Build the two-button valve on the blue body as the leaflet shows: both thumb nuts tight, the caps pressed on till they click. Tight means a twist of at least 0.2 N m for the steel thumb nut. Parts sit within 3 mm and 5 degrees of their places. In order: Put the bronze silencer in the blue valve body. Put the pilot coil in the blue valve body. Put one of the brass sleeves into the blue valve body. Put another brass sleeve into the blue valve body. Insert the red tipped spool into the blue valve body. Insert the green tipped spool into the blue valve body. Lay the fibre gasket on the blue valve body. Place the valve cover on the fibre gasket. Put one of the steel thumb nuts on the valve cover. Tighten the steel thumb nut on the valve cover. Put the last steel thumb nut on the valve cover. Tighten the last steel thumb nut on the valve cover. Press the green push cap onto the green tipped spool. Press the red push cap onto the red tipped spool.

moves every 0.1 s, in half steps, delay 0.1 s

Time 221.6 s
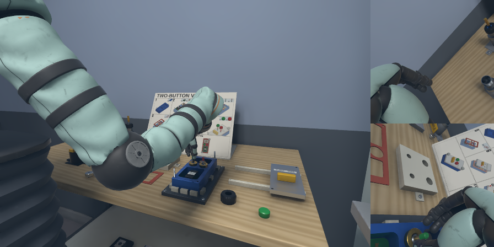C513 R504562404504600502463500593020t513523605i518556605m504556605e476533322 L340502473500600500460500408081t513510603i518411604m503410605e267462414

R500454500498500506500e519486509
R500462500498500506500e515488509
R502474498498500504500e514490505
hold
hold
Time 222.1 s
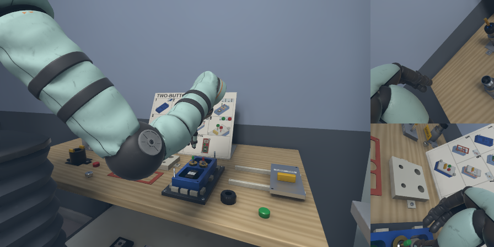C513 R504553404500600500463500593020t513523605i518556605m504556605e481529323 L340502473500600500460500408081t513510603i518411604m503410605e267462414

hold
Rt500499500i500501501m500499500
Rt500492501i499510502m500493495
Rt500480502i497521502m501482480
Rt500472499i496528498m501482466
R498496498t500475497i496522496m502491470
Rm501499480
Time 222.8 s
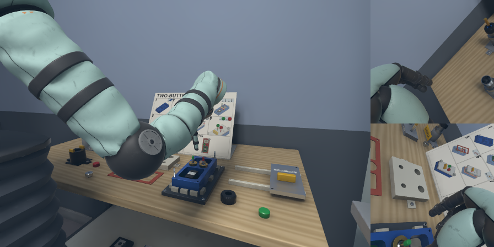C513 R504553404500600500463500593046t512501606i515581606m505536578e481529323 L340502473500600500460500408081t513510603i518411604m503410605e267462414

Rm500500490
hold
hold
Rm500500499
R492498499500496500500t500505501i499490499
R478498500500488500500t501509500i500484491
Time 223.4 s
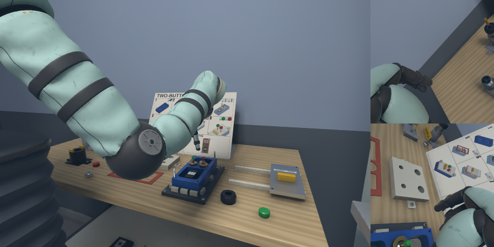C513 R504553404500600500463500593061t512490603i513589604m505536563e481529323 L340502473500600500460500408081t513510603i518411604m503410605e267462414

R460498503502480500500t500511495i500484487
R441498506502472500500t500513489i500491489
R431498505500468500500t500511487i500497495
R427500507500466500500t500506497i500498499e491506515
R425500509500464502500i501495499m500500498e489506519
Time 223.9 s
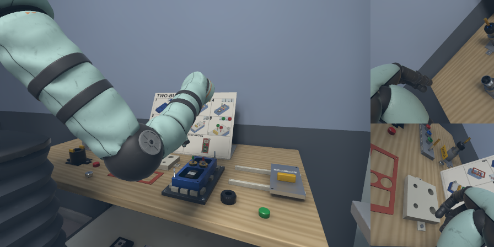C513 R491553406501600500444500583033t513507595i513569592m505536563e480530324 L340502473500600500460500408081t513510603i518411604m503410605e267462414

R427498507500464502500t500502497i500499500m500500499e491504519
R427498507500464502500t500500499i500499500e492502522
R425500507500464502500t500498498i500502500m500500501e492502524
R427500507500464500500t500499498e490502525
R427502507500464500500t500501497i500502500e488502529
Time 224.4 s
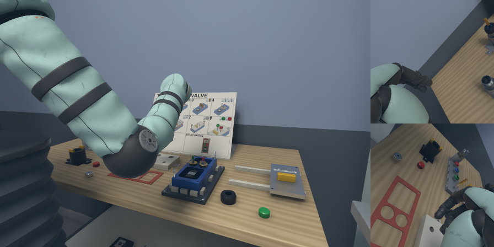C513 R470554408500600500419500559030t513509593i513566591m505536562e477531329 L340502473500600500460500408081t513510603i518411604m503410605e267462414

R437518506500470502500e480508523
R460544503500480502500e469516512
R478558500500490502500e464520503
R492560497500496500500e466518498
R498550496
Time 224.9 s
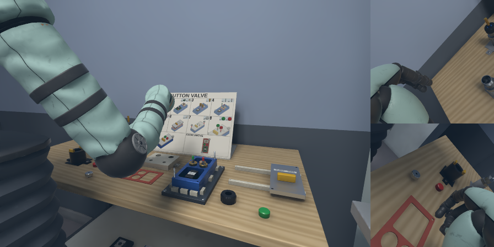C513 R456563410500600500408500538030t513510591i513568591m505536562e471534334 L340502473500600500460500408081t513510603i518411604m503410605e267462414

R500534496
R502520496
hold
R500500498
hold
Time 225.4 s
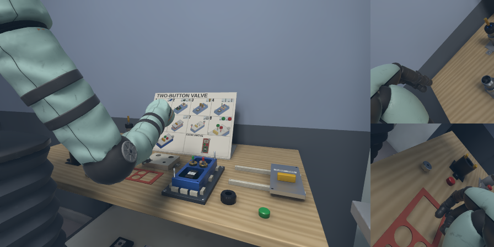C513 R456572410500600500407500538030t513510591i513568591m505536562e467536333 L340502473500600500460500408081t513510603i518411604m503410605e267462414

hold
R500516500
R500536502
R498544502
R498542500
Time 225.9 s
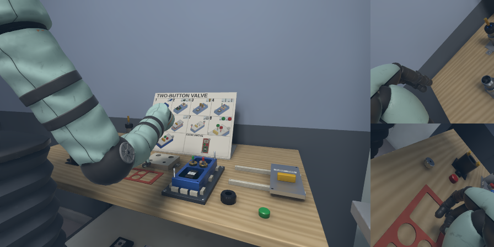C513 R456576410500600500407500538030t513510591i513568591m505536562e465537334 L340502473500600500460500408081t513510603i518411604m503410605e267462414

R500534498502500500500e480506503
R500526498
R500512498
hold
R500504498
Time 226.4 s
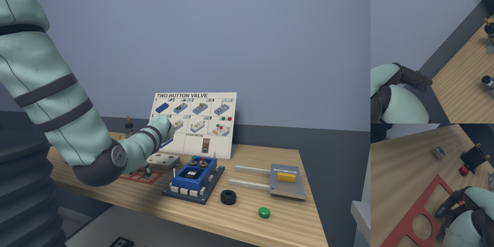C513 R456584411500600500407500538029t513511591i513568591m505536562e461538334 L340502473500600500460500408081t513510603i518411604m503410605e267462414

hold
Rt500502500i500497500
Rt500505500i500495500
hold
Rt500505500i500495501
Ri501496501
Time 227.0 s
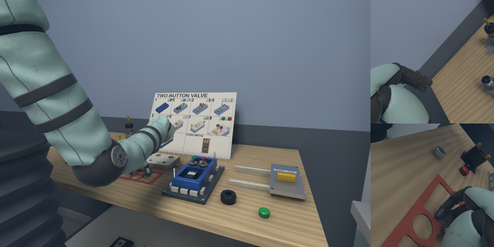C513 R456585411500600500407500538026t513512590i513565591m505536562e461538334 L340502473500600500460500408081t513510603i518411604m503410605e267463414

Rt501504500i501495501
Rt500501500i500499500
Rt500503499i500497499m500500498
R502502496m500500497
R500494498t500503500
R500486498m500500497
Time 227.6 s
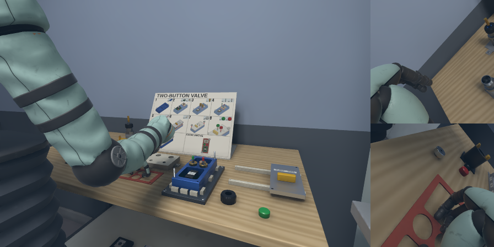C513 R456585411500600500407500538024t513514590i514564591m505537561e461538335 L340502473500600500460500408081t513510603i518411604m503410605e267463414

R500476498t500504499i501494499
R500468498500498500500
R502452496500492500500t500506499i501493499m500500498
R502432496500486500500
R502412498500482500500t500507498i501492497m500500497
